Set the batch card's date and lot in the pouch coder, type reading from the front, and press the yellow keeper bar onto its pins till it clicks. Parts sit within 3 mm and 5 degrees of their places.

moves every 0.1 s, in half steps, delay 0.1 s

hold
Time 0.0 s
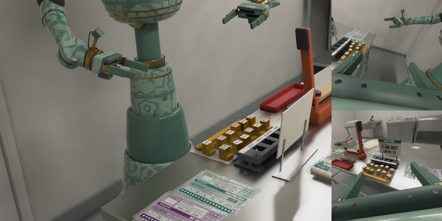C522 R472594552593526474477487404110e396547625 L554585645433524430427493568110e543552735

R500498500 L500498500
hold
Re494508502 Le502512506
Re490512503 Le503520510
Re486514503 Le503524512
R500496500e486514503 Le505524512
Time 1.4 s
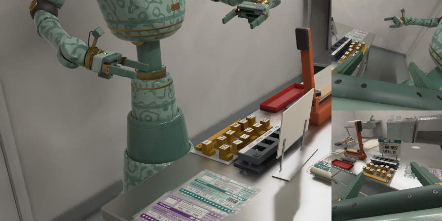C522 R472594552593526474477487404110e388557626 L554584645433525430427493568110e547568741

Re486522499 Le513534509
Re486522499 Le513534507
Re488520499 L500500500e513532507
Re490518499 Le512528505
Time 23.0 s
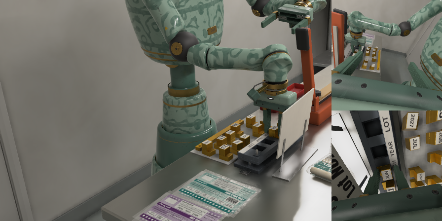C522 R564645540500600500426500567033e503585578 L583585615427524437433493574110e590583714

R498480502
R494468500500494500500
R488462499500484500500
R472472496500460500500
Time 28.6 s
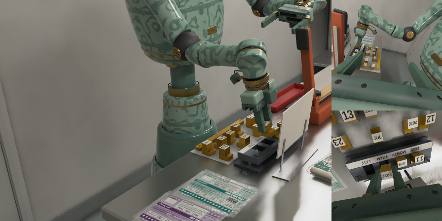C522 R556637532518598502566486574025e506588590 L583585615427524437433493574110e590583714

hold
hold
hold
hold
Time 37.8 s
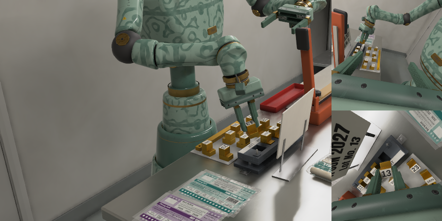C522 R545633527523597493404522480025e463575554 L583585615427524437433493574110e590583714

R515504485476440496500
R507516491484462497500
R504526496492482499500
R500526500
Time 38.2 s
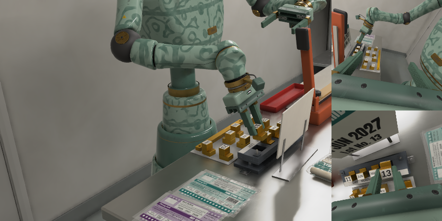C522 R549635522533594488432515428025e463575553 L583585615427524437433493574110e590583714

R500518502
R498510502
hold
hold
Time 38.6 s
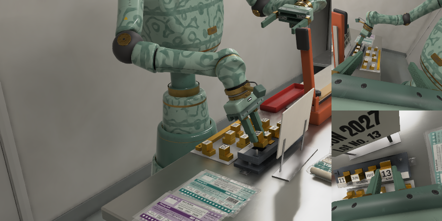C522 R549640522533594488433514427025e464576554 L583585615427524437433493574110e590583714

R500496500
hold
hold
R498500502500498500500
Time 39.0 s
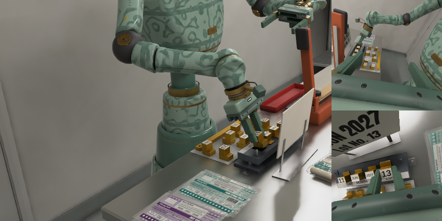C522 R549640522533594488433514427025e464576554 L583585615427524437433493574110e590583714

R498504504
R496506504
R496504502
R496502500
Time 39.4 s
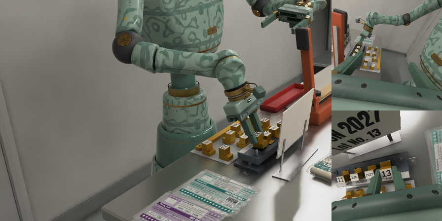C522 R549641523533594488434514426025e463576554 L583585615427524437433493574110e590583714

R494502500
R494502500500500502500
R498502500500500506500
R500504502499500510500
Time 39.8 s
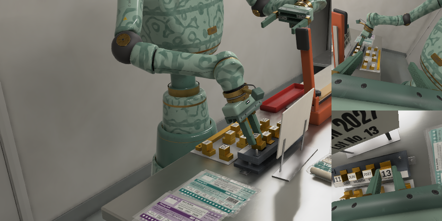C522 R548641523532594488434514426025e463576554 L583585615427524437433493574110e590583714

R502506500497500514500
R502510500497500516500
R502512500499500516500
R502506500499500514500
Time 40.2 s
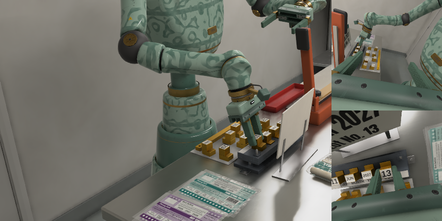C522 R548643523523596487433506426025e468577554 L583585615427524436433493574110e590583714

R502504500499500510500
R502502500498500504500
hold
hold
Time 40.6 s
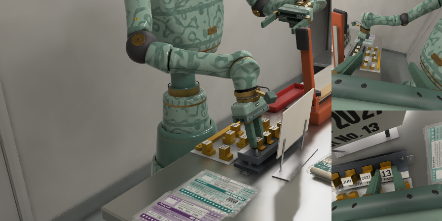C522 R549644523515598487433500426025e473577554 L583585615427524437433493574110e590583714

R500500500500500500510
R502502500500500500509
hold
R500498500
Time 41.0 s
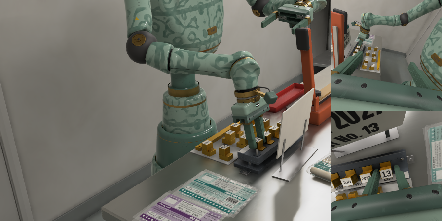C522 R549645523515598487433500426034e474577554 L583585615427524437433493574110e590583714

R498486500
R496474502500502500500
R493466509500510502500
R485462517498524504500
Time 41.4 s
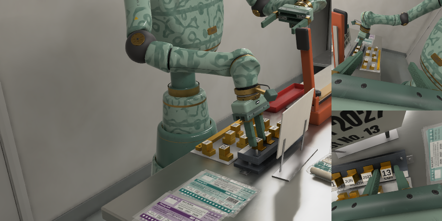C522 R549642523515598486432500426034e473576554 L583585615427524437433493574110e590583714

R467474537497552508500e483514515
R450490556493576511500e482528532
R441498567487590509500e485534543
R439500569483594507500e488540553
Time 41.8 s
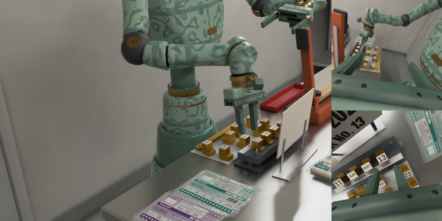C522 R542637531504598480411495455034e469579556 L583585615427524437433493574110e590583714

R439504567478592506500e493548567
R439510569474592504492e499552584
R439522569468590503500e500552600
R441532565466582501500
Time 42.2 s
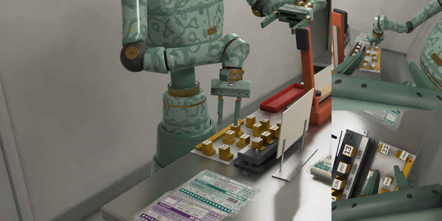C522 R529637545483594470403490523027e466588570 L583585615427524437433493574110e590583714

R456530550472560500500
R474520530482536501500
R487510513490516501500
R496504504
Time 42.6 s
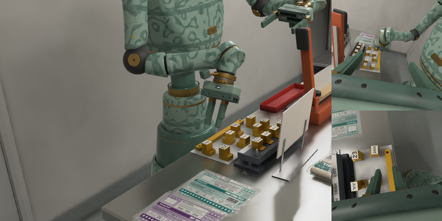C522 R520643555468587463424499565026e466595587 L583585615427524437433493574110e590583714

R500500502500500500500
R500500502
hold
R500502500
